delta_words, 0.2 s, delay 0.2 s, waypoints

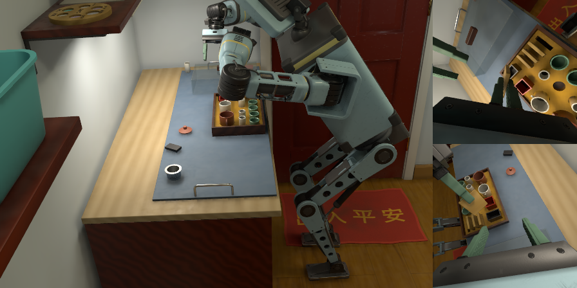R -61 736 1950, -11 79 -60, -98 0 19, 73. L 4 754 1829, -21 84 49, 34 54 -77, 8. Base. Camera 931, -4 52 86, 100 7 0

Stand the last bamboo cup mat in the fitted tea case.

R left 55 down 14 away 112 tipaway 13 cw 15 tipright 4 L right 43 up 2 away 7 tipnear 11 ccw 29 tipright 9 close 8 B500500500
